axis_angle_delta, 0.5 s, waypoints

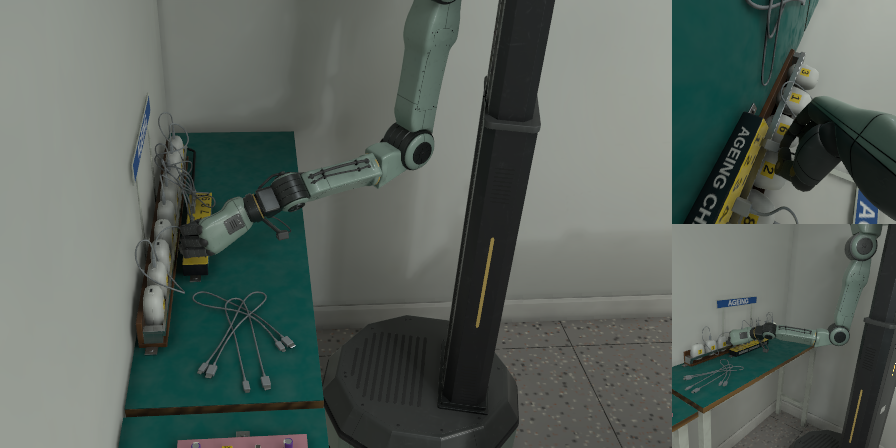R 565 340 74, 88 -22 -41, 23 97 -1, 0, tips 22 47 129, 25 63 132, 8 54 76, -13 52 67. Base. Camera 44 1732 1114, 11 -82 -56, -99 -15 4

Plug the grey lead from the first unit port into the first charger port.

position: -0.2 -0.1 -0.6; rotation: -0.77 0.52 0.36 0.1; thumb: 0.2 0.9 -0.5; index: 0.2 -1.0 -0.6; middle: 0.0 0.0 0.1; ring: 0.0 0.0 0.1
base: 0.0 0.0 0.0
